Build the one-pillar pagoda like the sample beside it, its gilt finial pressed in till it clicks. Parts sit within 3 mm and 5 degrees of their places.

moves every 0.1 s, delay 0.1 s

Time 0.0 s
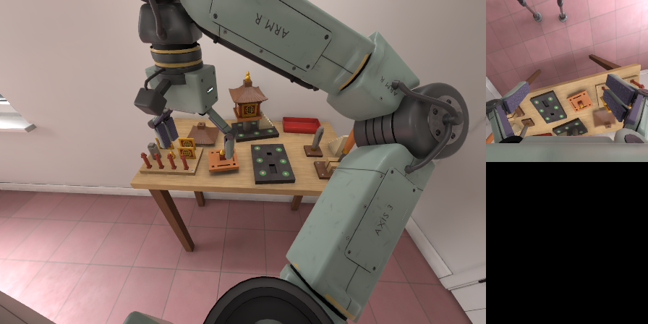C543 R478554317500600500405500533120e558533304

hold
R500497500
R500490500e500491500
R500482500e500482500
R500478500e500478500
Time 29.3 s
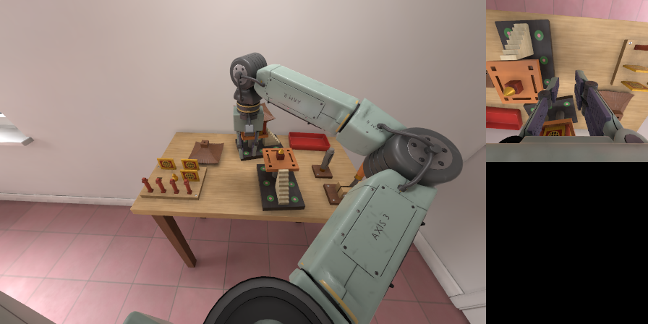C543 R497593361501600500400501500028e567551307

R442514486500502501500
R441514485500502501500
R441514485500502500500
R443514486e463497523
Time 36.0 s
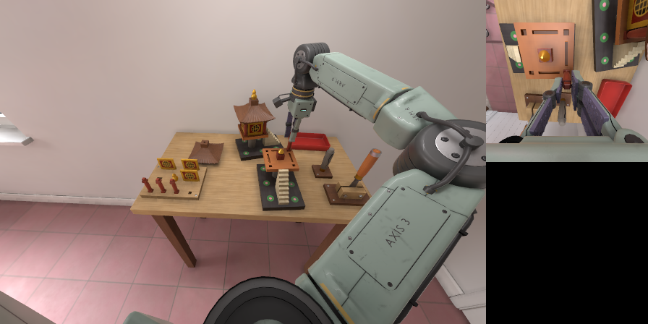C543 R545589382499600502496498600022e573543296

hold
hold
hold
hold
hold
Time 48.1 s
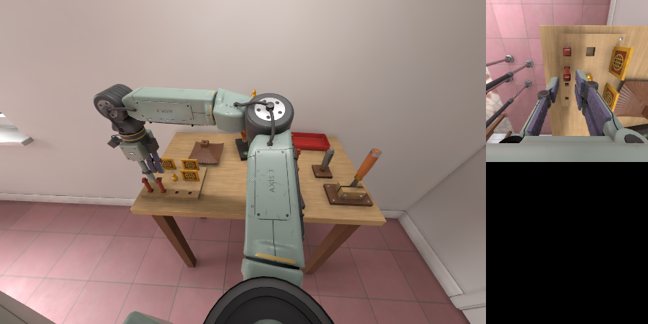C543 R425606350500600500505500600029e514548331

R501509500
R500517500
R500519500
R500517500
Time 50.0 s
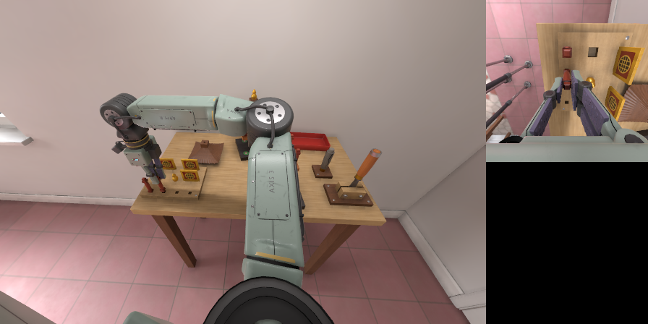C543 R425610350499600500505500600015e514550332

R535476511500499500500
R547477515
R553481515500498499500
R556483516499498499500
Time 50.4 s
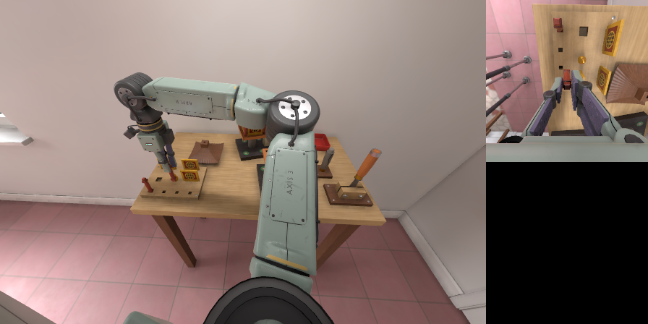C543 R443598356499600501504499600015e531545326

R556484517
R557485518500499500500
R557485518500498500500
R557485518500498499500
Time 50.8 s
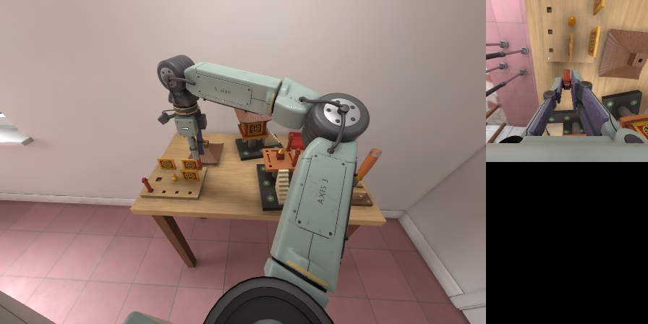C543 R468591363499600500501500600015e548544319

R557486518500498499500
R557485518
R556486517500498499500
R555487518500498499500
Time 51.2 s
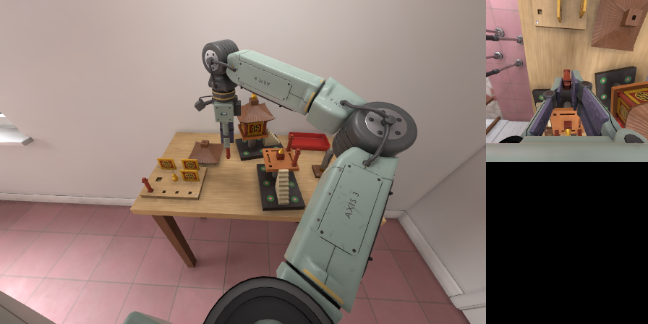C543 R493585371499600500499500600015e559545311

R555489518
R552492516500499499500
R542498513500498499500
R533504511
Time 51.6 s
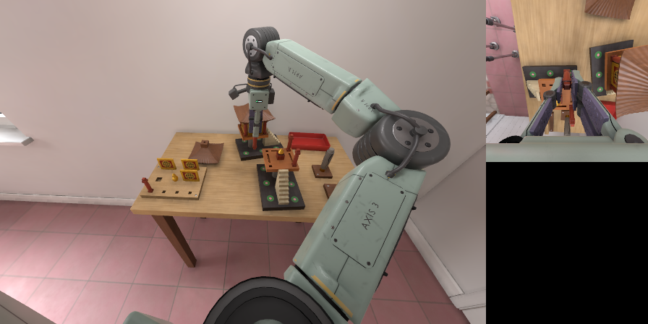C543 R516580378500600500496500600015e565546306

R520511507
R508515503
R502510501
R500503500
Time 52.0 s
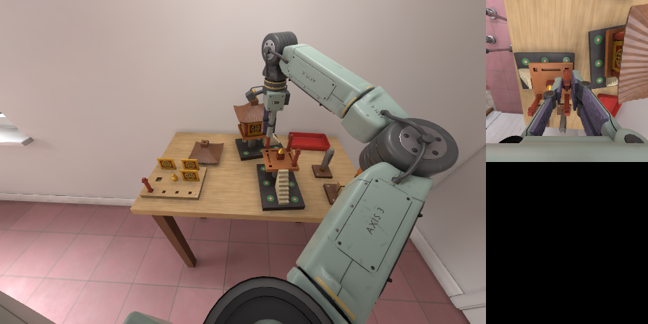C543 R524585381500600500496500600015e567548306

hold
hold
R500502500
R500504500
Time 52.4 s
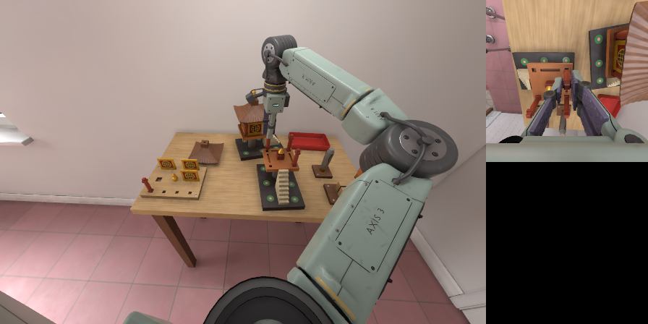C543 R524586381500600500496500600015e567549306

R500504500
R500504500
R500504500
R500504500
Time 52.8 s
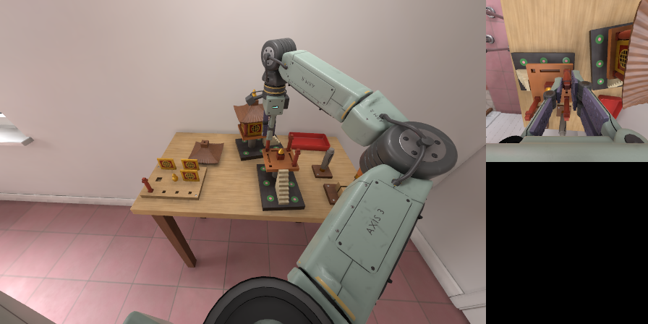C543 R524587381500600500496500600015e568549306

R500505500
R500505500
R500503500
R500501500
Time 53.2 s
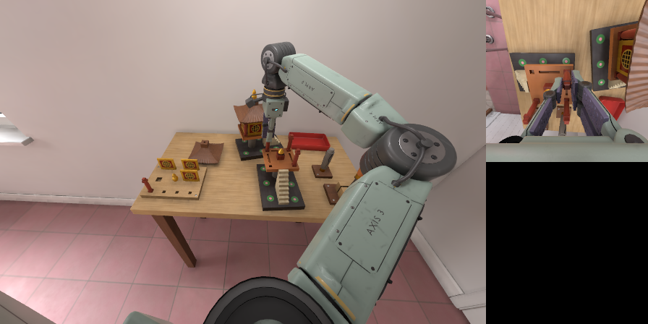C543 R524589381500600500496500600015e568550305

hold
hold
R500500500500500500511
hold
hold
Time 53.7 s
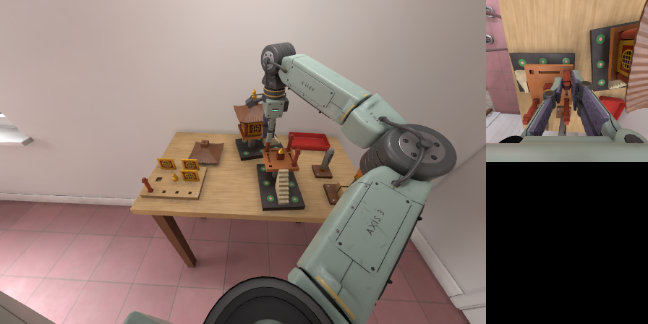C543 R524589381500600500496500600022e568550305

hold
hold
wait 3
R500491500
R499482500
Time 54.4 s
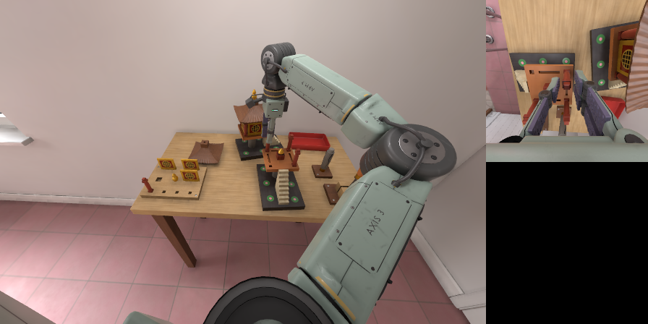C543 R524588381500600500496500600026e568550305

R493479498
R485481496500500500503
R472489493
R462498490500501500500
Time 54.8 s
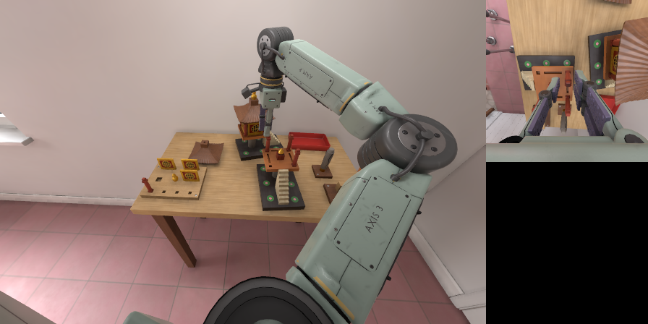C543 R517581379500600500496500600029e565546307

R452506487
R447510486500501500500
R444513485500502500500
R443514484500502501500
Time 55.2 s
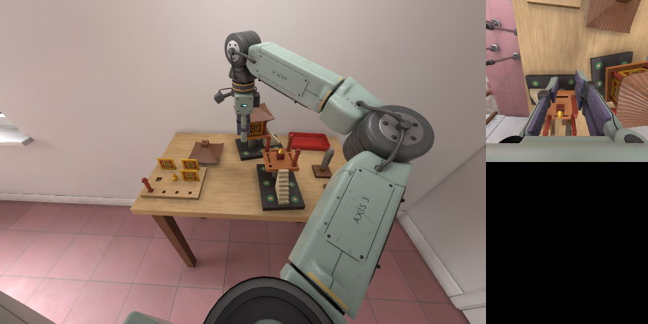C543 R495584373501600501498499600029e558544312

R443514484
R443514485500501501500
R443514485500502501500
R444513485
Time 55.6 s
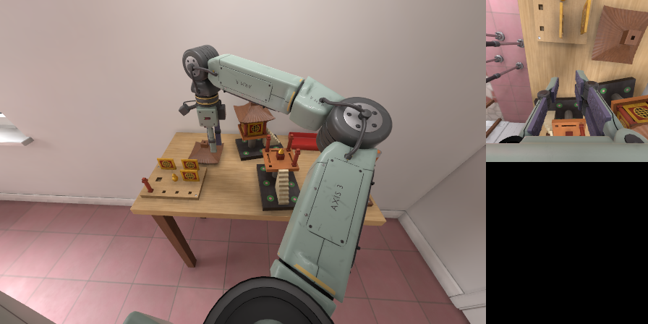C543 R470590366500600500500500600029e546544320

R443514485500501500500
R443514485500502500500
R445514486
R446514485500501501500
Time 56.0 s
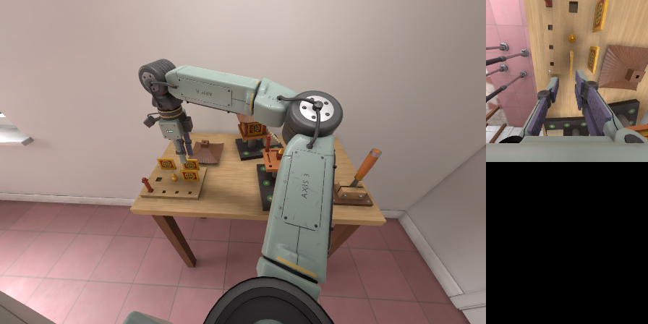C543 R448596360501600500502500600029e533545326

R444514485500501501500
R445514486500502501500
R454513487
R460513489
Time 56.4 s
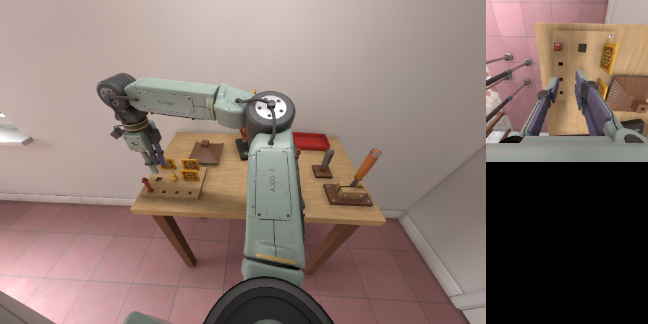C543 R424602354500600500505500600029e514547331

R472510493501501500500
R481507495
R491504497
hold
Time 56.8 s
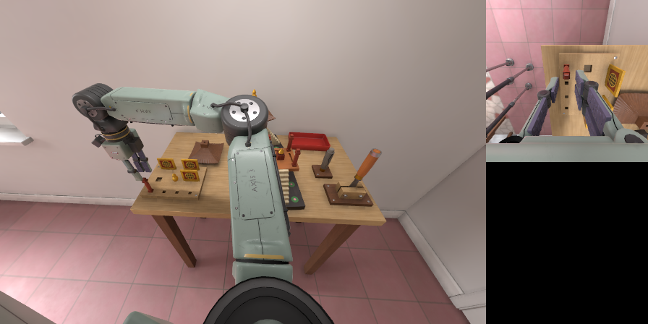C543 R413606351501600500506500600029e501549332

hold
hold
R500508501
R500516501
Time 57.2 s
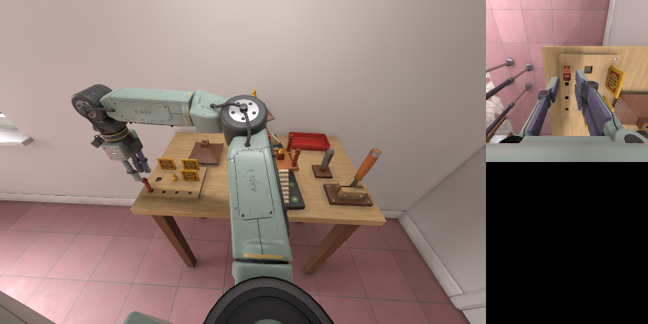C543 R413608351500600501506499600029e501550332

R500519500
R500516500
R500510500
hold
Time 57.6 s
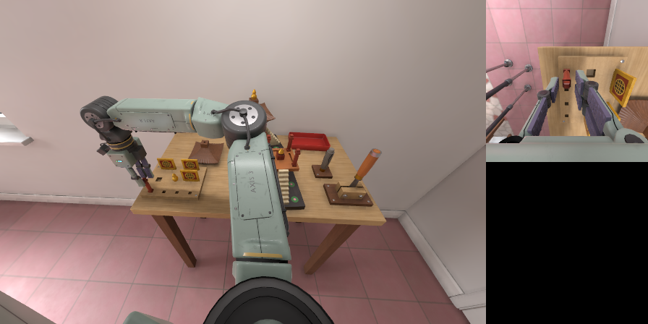C543 R413614351500600500505500600029e501553333

hold
R500499500499500501483
hold
R500500500500500500500
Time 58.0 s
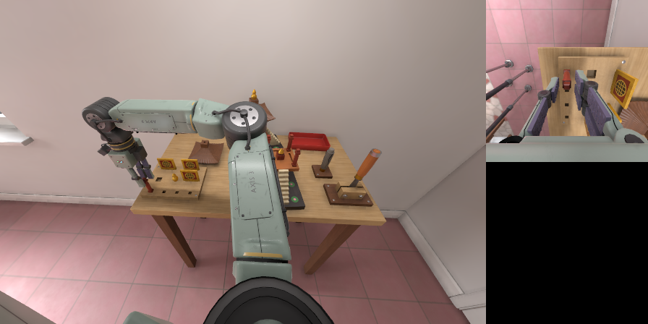C543 R413614351499600500506500600023e502553333

hold
hold
hold
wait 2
R500491500
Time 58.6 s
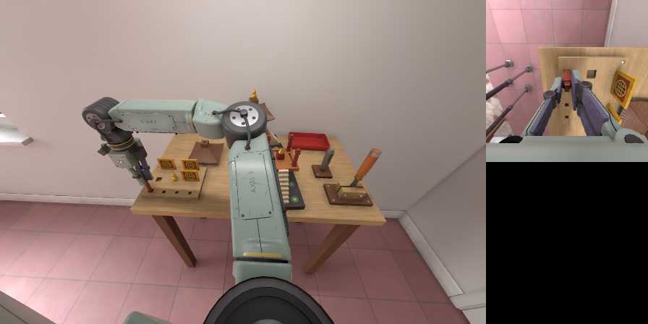C543 R413614351500600500505500600015e501553333

R502482500
R510476500
R521475502
R535476503500499500500
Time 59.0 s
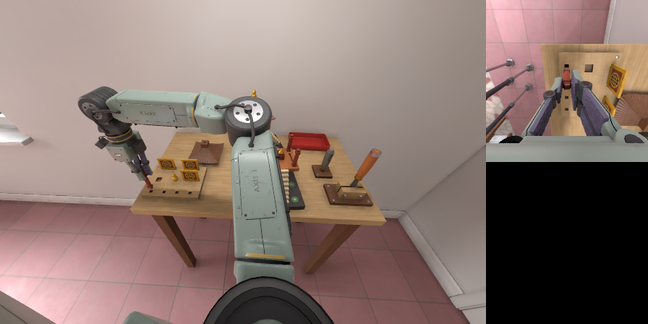C543 R416606351500600500505500600015e503550332

R547479504
R554483505500498500500
R557484504
R558485504499499499500
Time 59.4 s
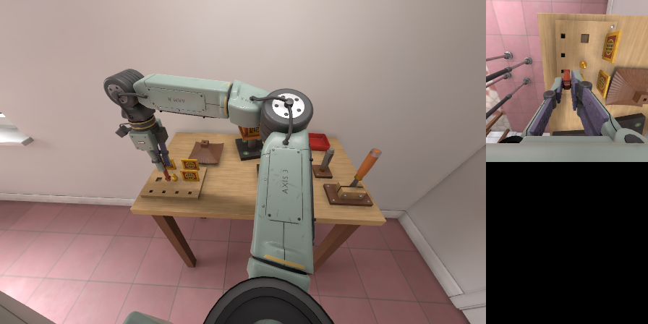C543 R440597353499600501503499600015e527544327

R557486505499499499500
R558487505499498499500
R559487505
R559486505500499499500
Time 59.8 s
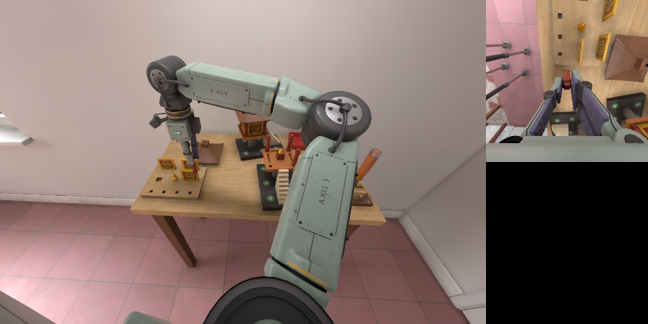C543 R461591355499600500501500600015e542543321

R559486505500498500500
R557487504
R558487505499499499500
R558487505499499499500
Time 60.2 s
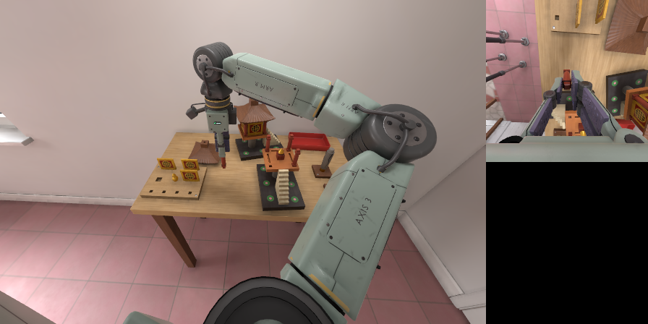C543 R487585357499600500499500600015e560544310

R559488505500498499500
R557490504
R553493504
R543499504499499499500
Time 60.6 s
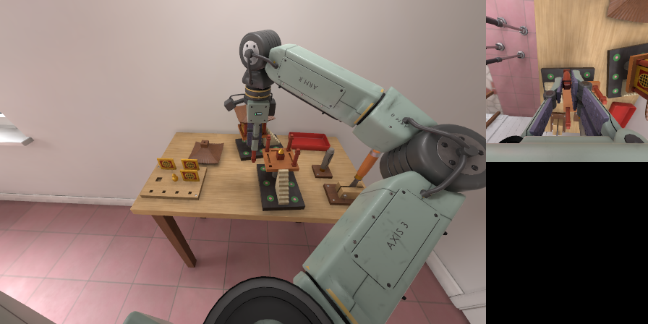C543 R515580359499600500497500600015e574547296

R532506503
R519513502500499500500
R509515501
R502510500
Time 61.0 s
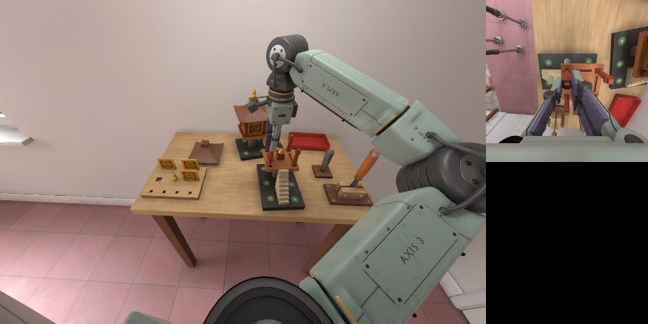C543 R524584360499600500496500600015e579551292

hold
hold
hold
R500502501
R500503501500500499500
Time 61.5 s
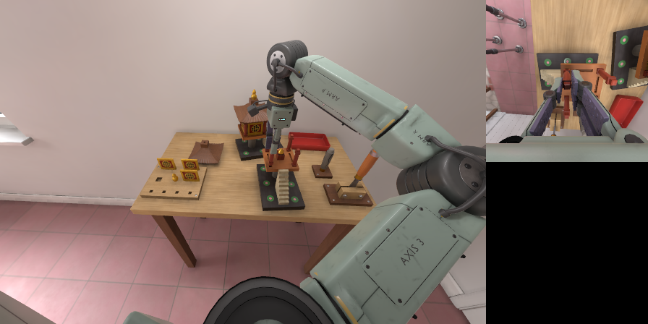C543 R524585360499600500496500600015e579551292

R500504500
R500504500
R500504500
R500504500e500495497
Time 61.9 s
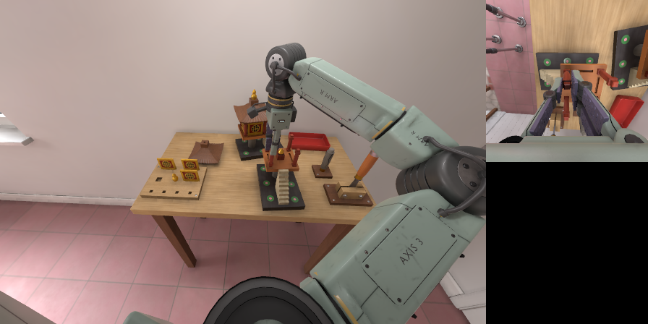C543 R524587360500600500496500600015e579552293

R500505500e500491494
R501506500e500491494
hold
hold
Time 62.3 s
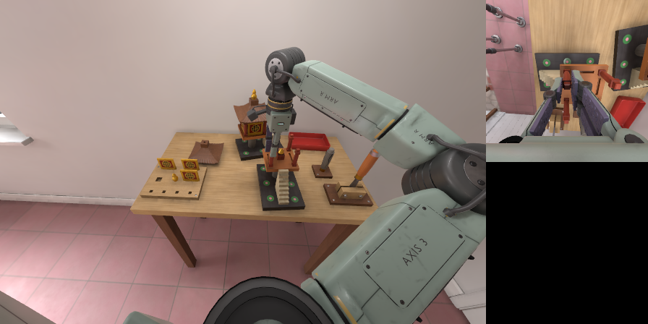C543 R525589360500600500496500600015e579549291

hold
hold
R500500500500500500511
hold
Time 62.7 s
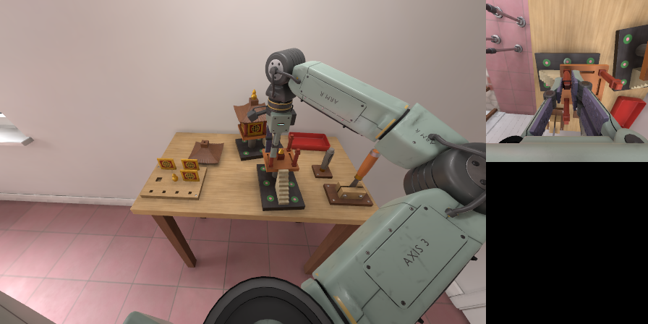C543 R525589360500600500496500600015e579548291

hold
hold
hold
hold
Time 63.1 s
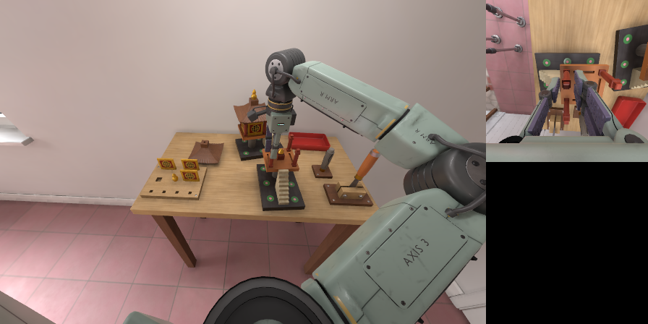C543 R525589360500600500496500600026e579548291

hold
R499490500
R498481500
R492480500
R484486501500501500494
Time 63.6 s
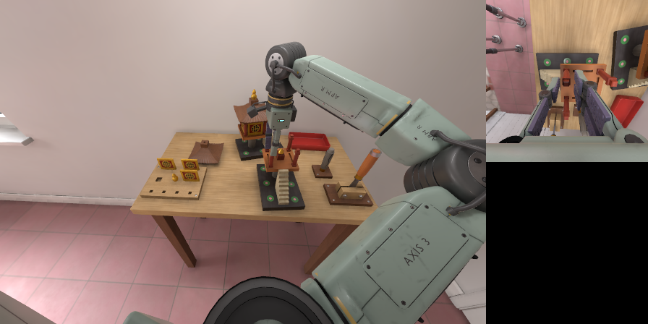C543 R524584360500600500496500600026e577545292

R472496502
R461506503500501500500
R451515503500502500500
R445520503500502500500
